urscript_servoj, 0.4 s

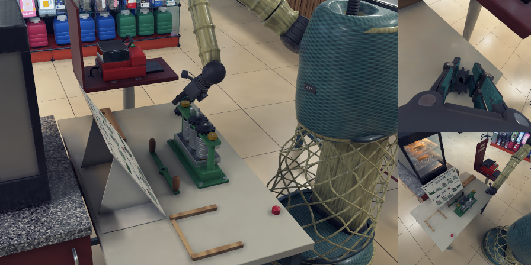R joints 136 36 24 137 74 78 159, 548 -347 45, 22 -61 -76, -94 -34 0, 29. Torso joints 543. Base. Camera 1485 1159 969, -48 -71 -51, -84 54 4
servoj([2.3720, 0.6278, 0.4177, 2.3978, 1.2868, 1.3698, 2.7738])
rq_move(190)
set_torso([0.543])
set_base([0.000, 0.000, 0.0000])

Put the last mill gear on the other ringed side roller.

servoj([2.3796, 0.6283, 0.4192, 2.3999, 1.2935, 1.3708, 2.7690])
rq_move(220)
set_base([0.000, 0.000, 0.0001])
